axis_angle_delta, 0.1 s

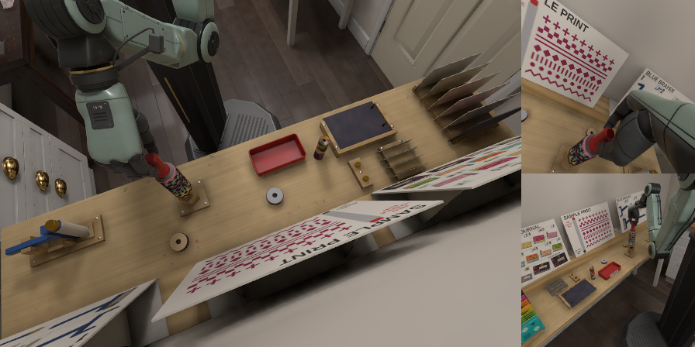R 82 -501 278, 0 0 -100, 31 -95 0, 12, tips 19 33 149, 21 76 151, 8 53 85, -13 49 76. Base. Camera 359 -653 740, -12 34 -93, 97 22 -4

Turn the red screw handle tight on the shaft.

position: 0.0 0.1 0.0; rotation: 0.69 0.51 -0.51 0.1; gripper: 1.8; thumb: -0.1 -0.4 -0.1; index: 0.2 0.4 0.0; middle: 0.0 0.0 0.0; ring: 0.0 0.0 0.0
